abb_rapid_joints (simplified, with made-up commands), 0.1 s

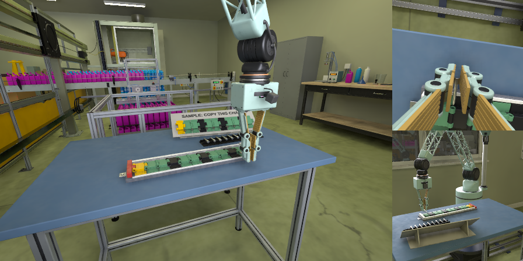R joints 64 33 108 0 39 -65, 343 -650 46, 0 0 -100, -1 100 0, 9. Torso joints 27. Camera -152 -304 324, 91 -29 -31, -31 -95 -3
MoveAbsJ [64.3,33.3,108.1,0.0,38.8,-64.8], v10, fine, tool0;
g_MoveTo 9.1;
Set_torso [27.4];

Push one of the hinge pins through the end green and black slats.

MoveAbsJ [64.2,33.6,108.1,0.0,38.6,-64.2], v20, fine, tool0;
g_MoveTo 0.4;
